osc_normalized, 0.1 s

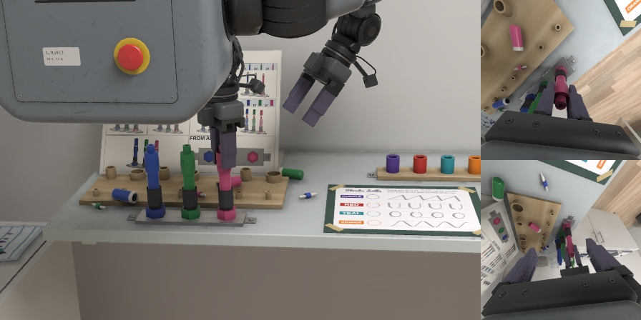R 466 -215 199, -29 54 -79, -88 -48 0, 94. L 364 -75 130, 0 0 -100, -79 -61 0, 27. Base. Camera -1018 -364 621, 93 17 -33, 17 -98 -4

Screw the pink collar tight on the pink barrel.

[0.000, 0.000, 0.000, 0.000, 0.000, 0.000, -1.00, -0.003, 0.000, -0.001, -0.002, -0.003, -0.343, 0.56, 0.000, 0.000, 0.000]
